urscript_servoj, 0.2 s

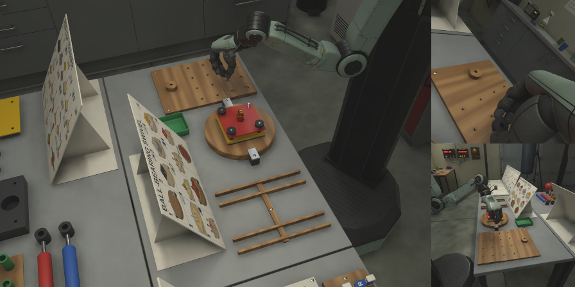R joints 42 8 114 -30 -97 44, 388 -394 115, 0 -1 -100, -9 -100 1, 20, tips 19 34 149, 30 72 150, 8 74 150, -13 49 70. Torso joints 710. Base. Camera 1275 382 1071, -49 -45 -75, -67 75 -2
servoj([0.7276, 0.1351, 1.9952, -0.5161, -1.6855, 0.7599])
rq_move(210)
set_thumb([0.019, 0.034, 0.149])
set_index([0.030, 0.072, 0.150])
set_middle([0.008, 0.074, 0.150])
set_ring([-0.013, 0.049, 0.070])
set_torso([0.710])
set_base([0.000, 0.000, 0.0000])

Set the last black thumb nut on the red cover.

servoj([0.6838, 0.0840, 2.0880, -0.4628, -1.6903, 0.6579])
rq_move(243)
set_thumb([0.021, 0.046, 0.145])
set_index([0.029, 0.067, 0.148])
set_middle([0.008, 0.068, 0.148])
set_ring([-0.013, 0.050, 0.068])
set_base([0.000, 0.000, -0.0002])
